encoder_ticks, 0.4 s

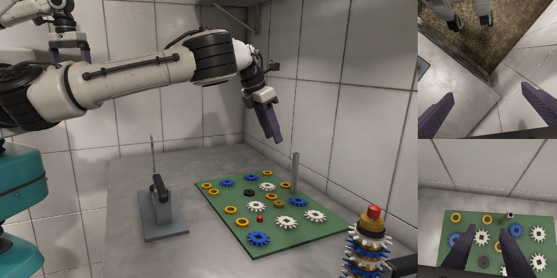R joints 118 64 -119 76 81 -77 -119, 556 -570 1043, 27 -32 -91, -77 -64 0, 46. L joints 126 26 -94 87 122 -103 64, 427 107 1200, 0 0 -100, 0 100 0, 128. Torso joints 389. Base. Camera -247 -697 1272, 88 38 -29, 39 -92 -1
3392,2779,692,2909,2971,1172,692,46,3482,2345,977,3040,3437,877,2773,128,389,0,0,2048

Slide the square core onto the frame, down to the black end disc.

3379,2810,672,2798,3008,1241,520,46,3482,2345,977,3040,3437,877,2773,128,389,0,0,2048
